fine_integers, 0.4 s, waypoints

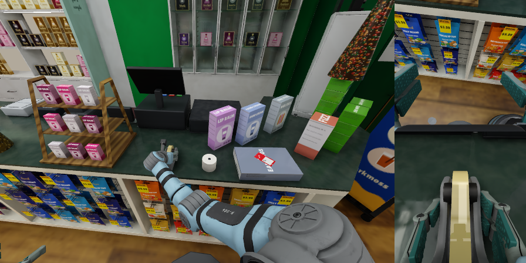R 625 -312 32, 55 -56 -62, -71 -71 0, 58. L 527 234 72, 62 -53 -58, -62 -78 5, 120. Camera 88 -56 596, 63 -52 -58, -64 -77 0
62490,-31153,3168,23648,-9788,11468,5751,52727,23351,7201,23967,-7969,12025,12000

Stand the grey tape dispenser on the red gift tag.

61510,-31686,6031,23565,-9837,11510,4939,52716,23359,7211,23967,-7969,12026,12000
